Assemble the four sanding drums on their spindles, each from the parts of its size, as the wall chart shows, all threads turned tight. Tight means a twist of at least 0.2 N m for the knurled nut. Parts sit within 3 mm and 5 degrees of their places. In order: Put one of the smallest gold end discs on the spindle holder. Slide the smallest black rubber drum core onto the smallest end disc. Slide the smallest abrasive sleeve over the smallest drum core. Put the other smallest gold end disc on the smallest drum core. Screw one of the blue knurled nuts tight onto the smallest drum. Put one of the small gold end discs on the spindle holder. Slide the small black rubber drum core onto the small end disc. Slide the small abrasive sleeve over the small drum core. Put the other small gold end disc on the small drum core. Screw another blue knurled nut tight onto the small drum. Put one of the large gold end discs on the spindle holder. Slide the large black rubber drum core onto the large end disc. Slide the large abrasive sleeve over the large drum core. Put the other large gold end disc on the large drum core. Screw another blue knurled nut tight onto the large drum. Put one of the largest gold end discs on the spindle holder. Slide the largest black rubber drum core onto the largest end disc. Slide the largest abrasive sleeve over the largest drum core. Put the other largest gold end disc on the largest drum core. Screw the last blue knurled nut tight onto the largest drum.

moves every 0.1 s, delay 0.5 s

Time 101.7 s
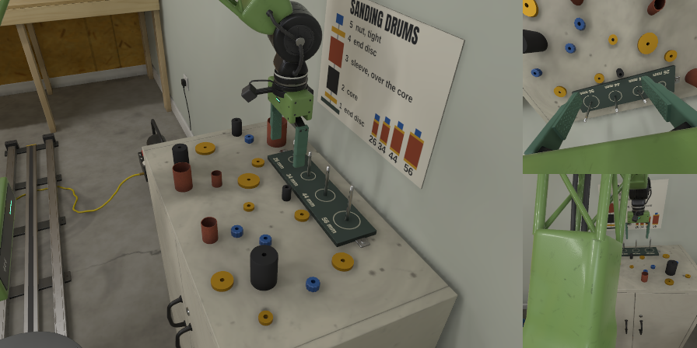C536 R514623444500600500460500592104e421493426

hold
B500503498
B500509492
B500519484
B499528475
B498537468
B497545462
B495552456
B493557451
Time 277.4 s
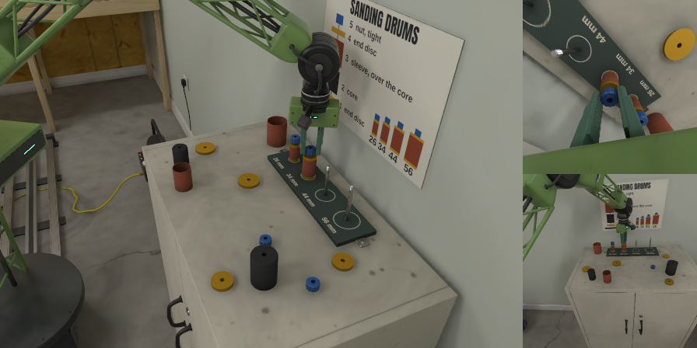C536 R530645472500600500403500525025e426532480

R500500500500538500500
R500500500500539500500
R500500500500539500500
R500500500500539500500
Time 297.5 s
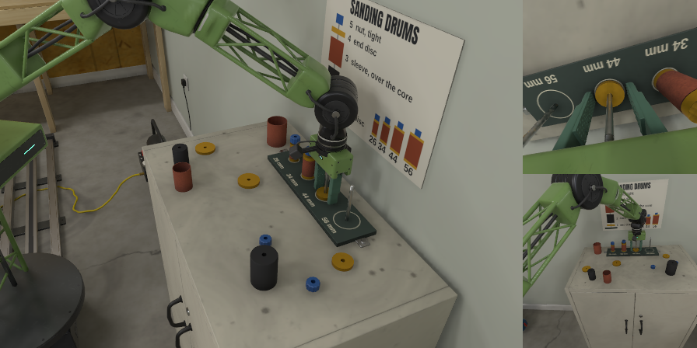C536 R539662453500600500459500591053e436548468

R490449503
R484452505
R475463509
R466474513
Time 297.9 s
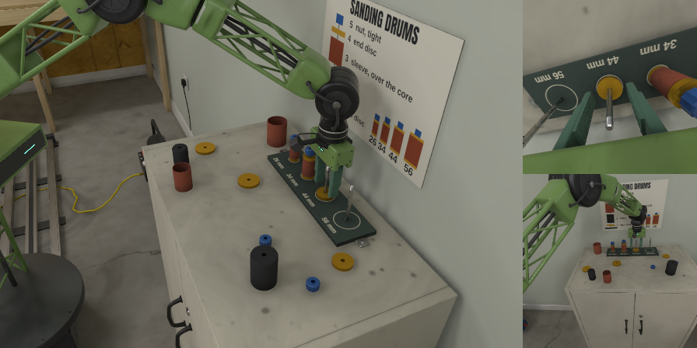C536 R539652453500600500459500591053e433544468

R457489515
R452502517
R451507518
R451507518
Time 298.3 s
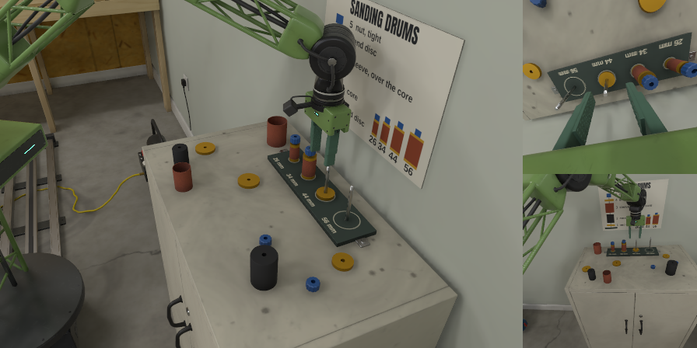C536 R531632455500600500459500591053e423530471

R451506518
R451506518
R450507518
R450507517
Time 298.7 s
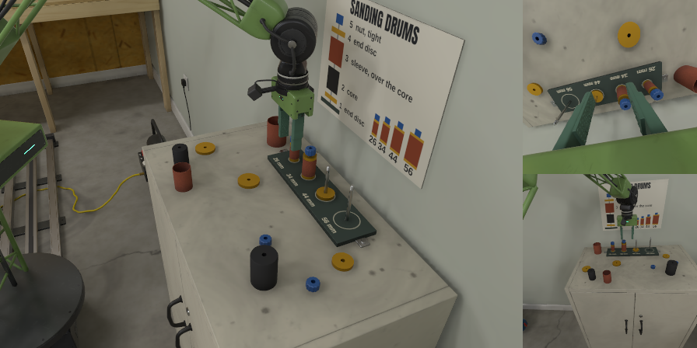C536 R511631462501600500459500591053e409513475

R451507517
R451507518
R451506518
R451506517
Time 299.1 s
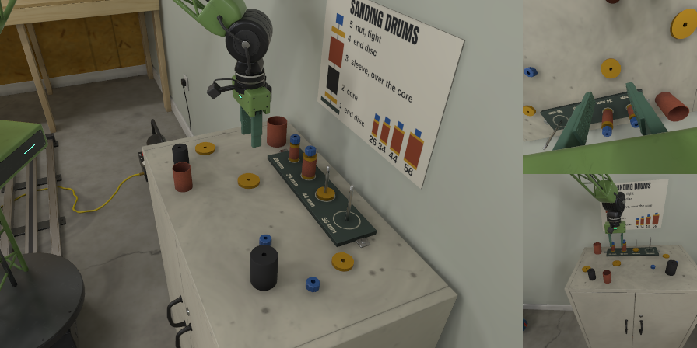C536 R488634469501600500459501591053e396502479

R454509516
R461511515
R473513510
R484514505
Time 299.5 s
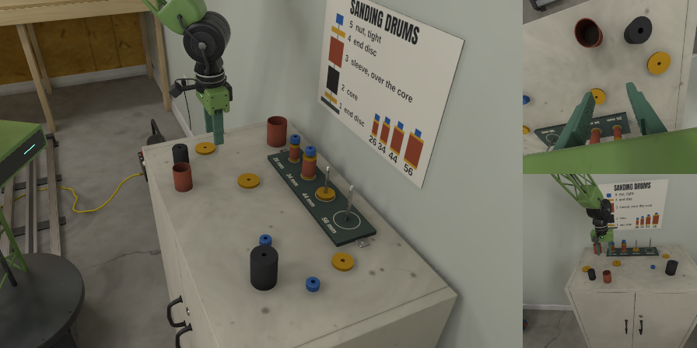C536 R466637477501600500459501591053e383493483

R494510502
R499504501
hold
hold
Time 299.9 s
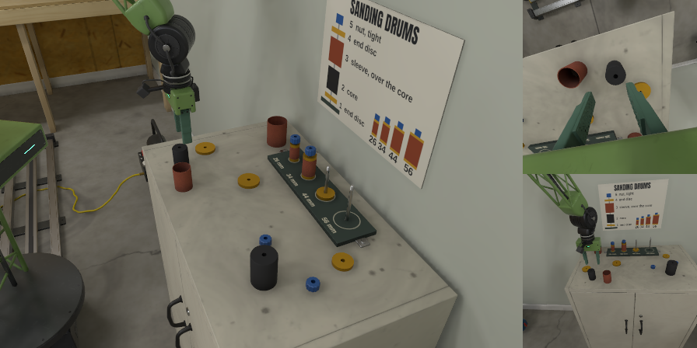C536 R449642483501600500459501591053e376488486

R500500500
hold
hold
R500506501
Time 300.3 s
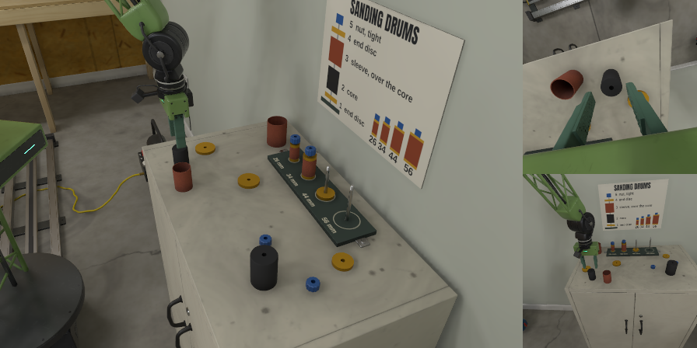C536 R447644483500600500459500591053e377489486

R500513502
R501520502
R500522501
R500519500
R500513500
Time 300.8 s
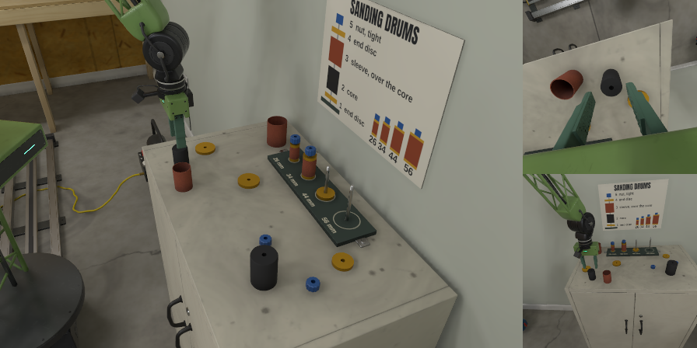C536 R447645483500600500459500591053e378489486

R500508500
hold
hold
R500500500500500500478
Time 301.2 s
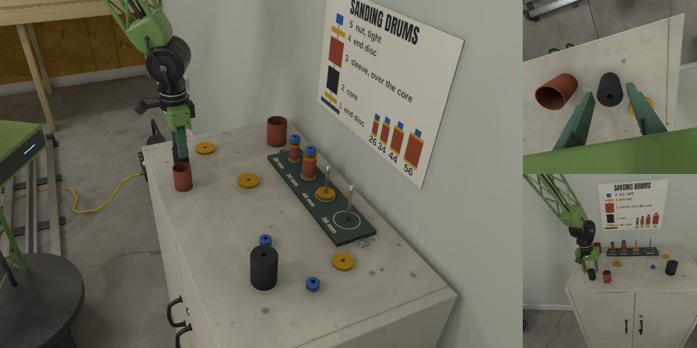C536 R447654484500600500459500591053e385494486

hold
hold
hold
hold
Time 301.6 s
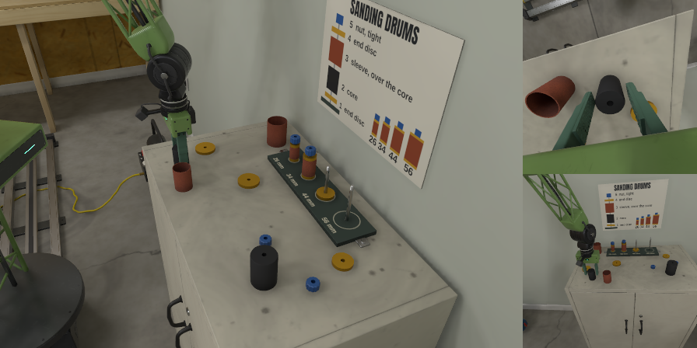C536 R447656484500600500459500591053e386495486

hold
hold
R500500500500500500504
hold
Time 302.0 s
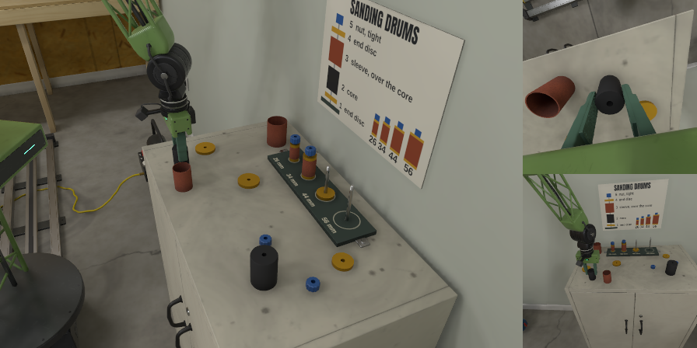C536 R447656484500600500459500591038e387495486

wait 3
R500489500
R502476499
R508464497
R517459494
R527461490
R537468486
R545479484
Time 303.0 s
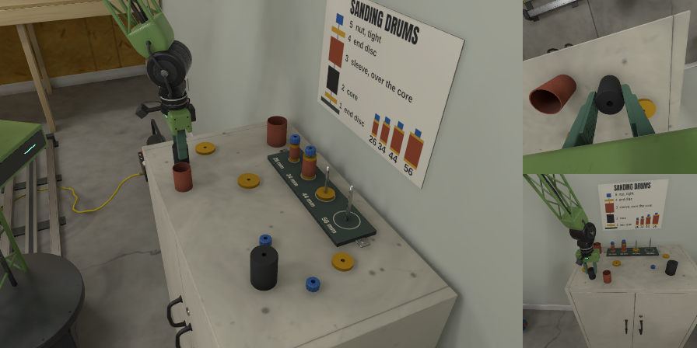C536 R448651484500600500459500591038e383492486

R548487483
R549493482
R550495481
R550496481
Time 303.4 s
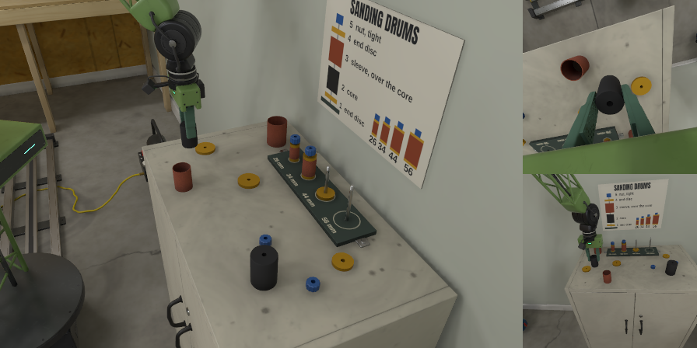C536 R459635480500600500459500591038e378489485

R550496482
R549496483
R549496482
R550497481
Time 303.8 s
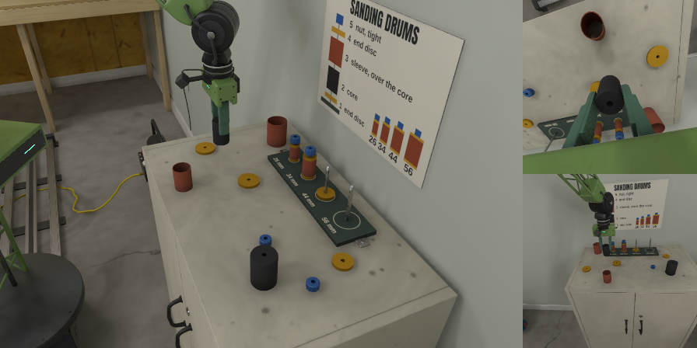C536 R481630472499600500459500591038e390497481

R550497482
R550497482
R549498482
R545501484
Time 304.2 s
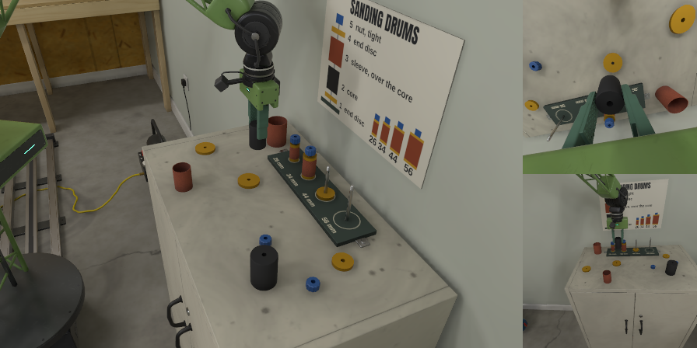C536 R504628465499600500459500591038e404508476

R539504486
R526509490
R514512494
R505508498
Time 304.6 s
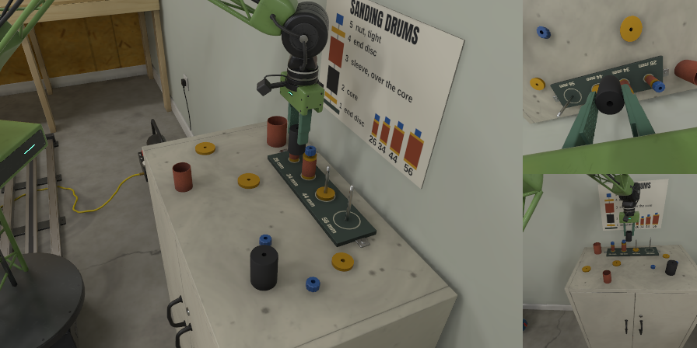C536 R526626457499600500459500591038e419524472

R502504500
hold
hold
hold
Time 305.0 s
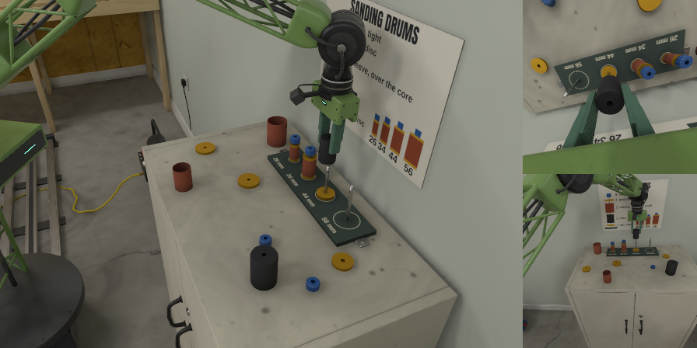C536 R538630453500600500459500591038e428536469

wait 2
R500500500
R500502500
R500504500
R500505500
R500505500
R500505500
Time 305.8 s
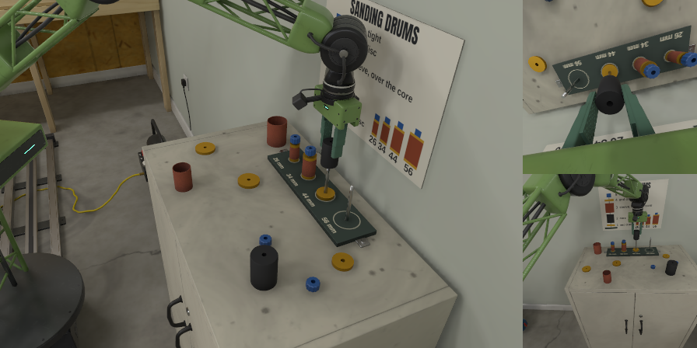C536 R539631453500600500459500591038e429537469

R500504500
hold
hold
hold
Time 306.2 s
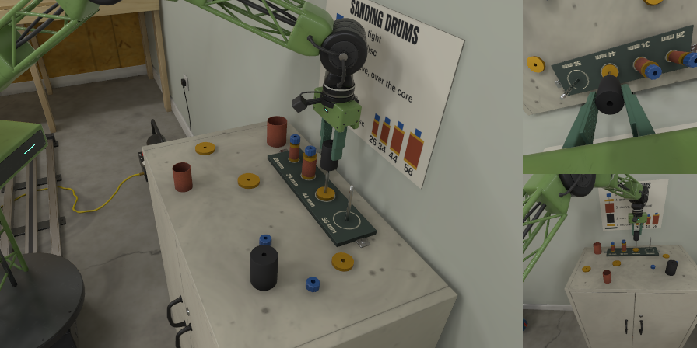C536 R539633453500600500459500591038e429538469

R500510500
R500520500
R500529500
R500532500
R500528500
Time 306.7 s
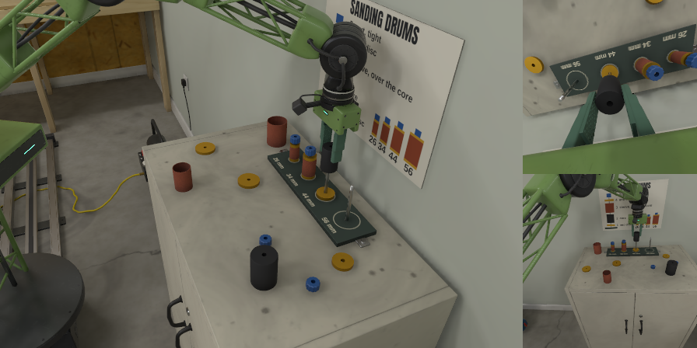C536 R539634453500600500459500591038e429538469

R500520500
R500509500
R500505500500500500512
R500502500
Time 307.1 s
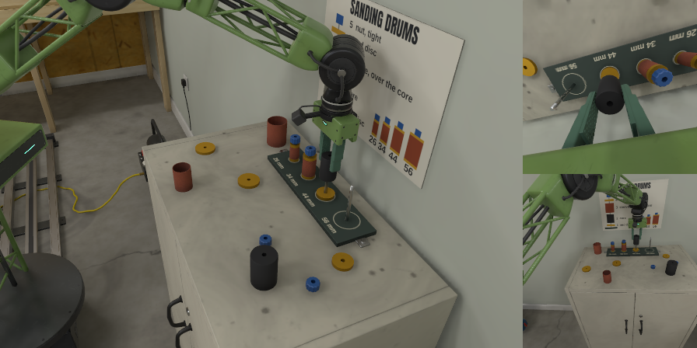C536 R539644453500600500459500591038e432542469

hold
hold
hold
hold
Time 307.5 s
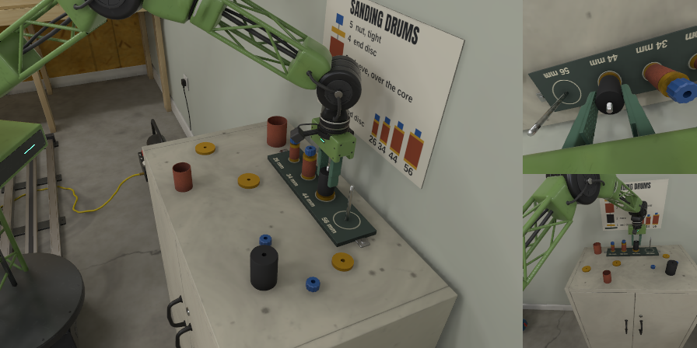C536 R539651453500600500459500591038e433544468

hold
R500489500
R499478500
R492473501
R483475502500500500508
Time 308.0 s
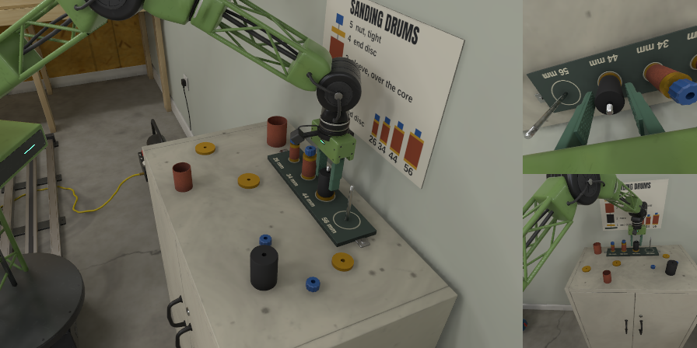C536 R539652453500600500459500591050e433544468

R468480504
R455487506
R449494507
R448498507
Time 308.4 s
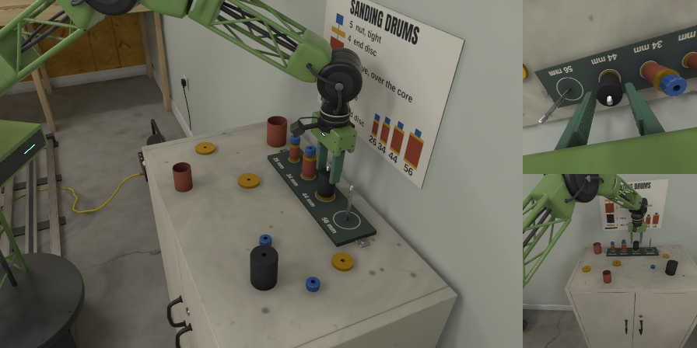C536 R538644453500600500459500591050e431540469

R448500507
R447500507
R447501507
R448501507
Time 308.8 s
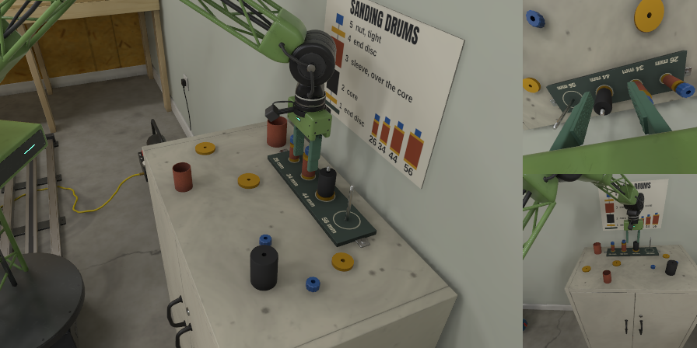C536 R519638455501600500459500591058e417523470

R448501507
R448501507
R448501507
R449502506
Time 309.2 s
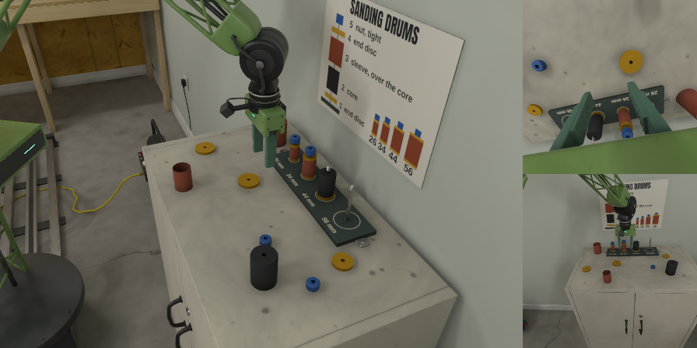C536 R496639457501600500459501591058e403508472

R452504506
R457507506
R469510504
R482511502
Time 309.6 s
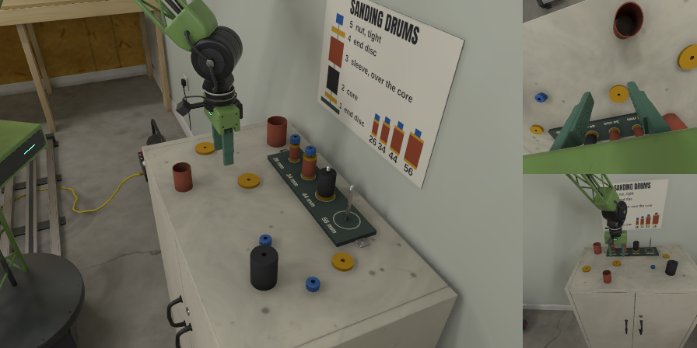C536 R473639460501600500459501591058e389497474

R493508501
R498503500
hold
hold
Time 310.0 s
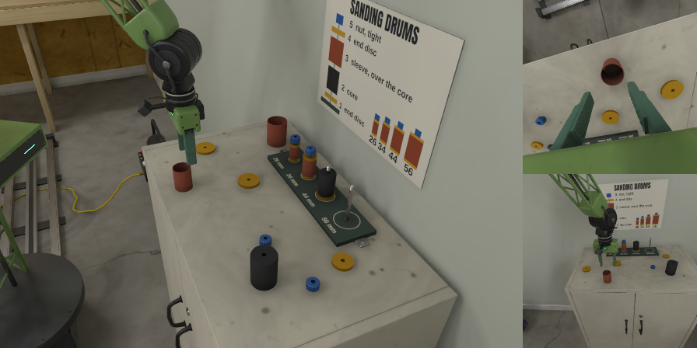C536 R454642462501600500459500591058e380491474

hold
hold
hold
R500507500
R500514500
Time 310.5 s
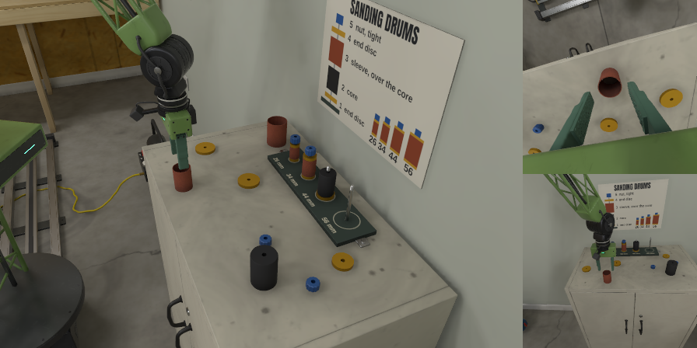C536 R452644462500600500459500591058e380491474

R501520500
R500521500
R500519500
R500514500
R500507500
R500503500
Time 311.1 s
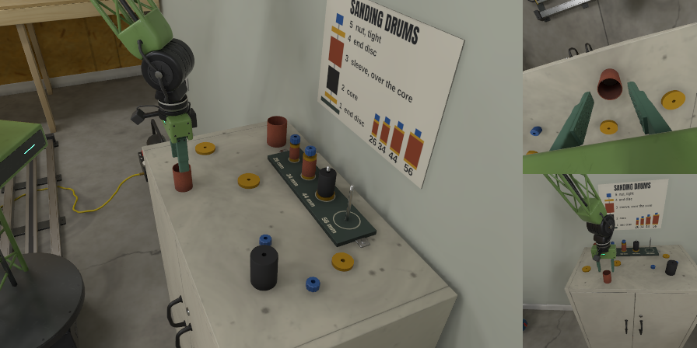C536 R452649462500600500459500591058e384494474

R500501500
R500501500500500500483
hold
hold
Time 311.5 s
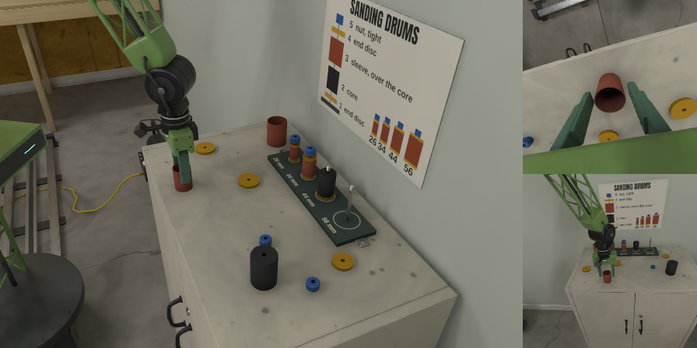C536 R452656462500600500459500591058e389497473

hold
hold
hold
R505491499
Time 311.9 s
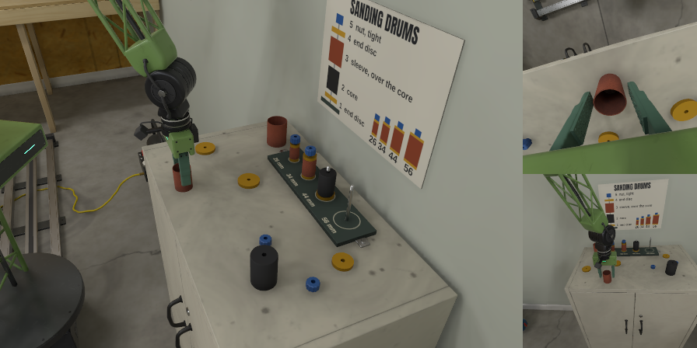C536 R452657462500600500459500591053e389497473

R513482498
R528479497
R541480495
R548481494
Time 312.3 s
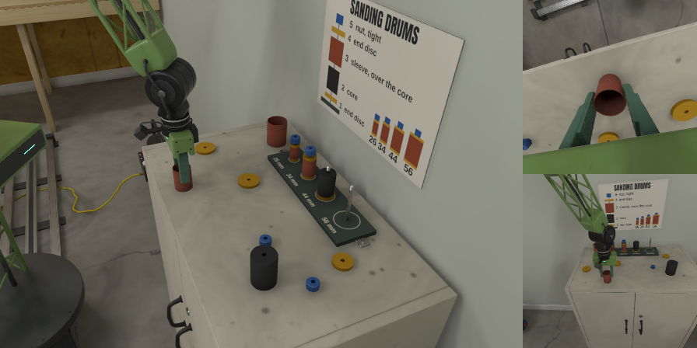C536 R452656462500600500459500591043e389497473

R550480493
R552482493
R551484494
R551484494
